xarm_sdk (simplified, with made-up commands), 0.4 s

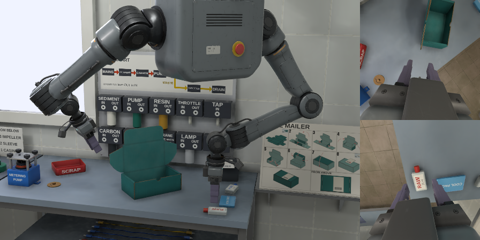R 82 -110 67, 0 0 -100, 77 -64 0, 62. L 468 203 202, -1 -47 -88, -100 2 0, 40. Base. Camera -1215 853 731, 83 -51 -23, -53 -85 1
right.set_servo_cartesian([81.7, -109.8, 67.1, -179.9, -0.2, 50.3])
right.set_gripper_position(559)
left.set_servo_cartesian([467.7, 202.9, 201.5, -179.8, -28.1, -91.3])
left.set_gripper_position(360)
base.move(0.0, 0.0, 0.0)

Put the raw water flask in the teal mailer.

right.set_servo_cartesian([79.6, -109.8, 48.1, -179.9, -0.2, 50.3])
left.set_servo_cartesian([467.7, 202.8, 201.4, -179.8, -28.1, -91.3])
base.move(-0.1, 0.0, 0.0)
